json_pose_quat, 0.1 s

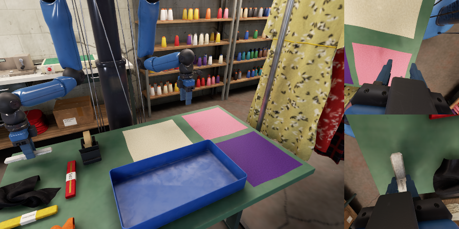R 306 -419 43, 0 0 -100, 100 3 0, 25. L 283 299 123, 0 0 -100, -100 0 0, 50. Base. Camera 1084 -148 548, -79 36 -49, 42 91 -1
{"right": {"position": [0.306, -0.419, 0.043], "rotation": [0.001, 0.696, 0.718, 0.000], "gripper": 0.025}, "left": {"position": [0.283, 0.299, 0.123], "rotation": [0.001, -0.706, 0.708, 0.001], "gripper": 0.050}, "base": [0.000, 0.000, 0.000]}

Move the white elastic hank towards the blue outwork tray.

{"right": {"position": [0.301, -0.409, 0.068], "gripper": 0.023}, "left": {"position": [0.282, 0.299, 0.123]}}
